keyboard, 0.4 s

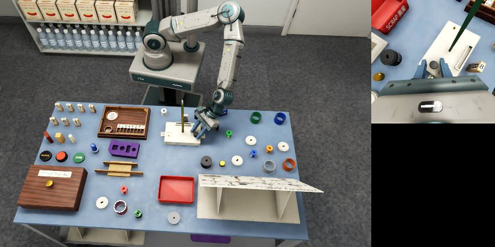R 46 1184 697, -51 79 -35, -56 0 83, 33. Base. Camera 1234, 0 84 54, 100 0 0

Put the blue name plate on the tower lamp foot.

> r6
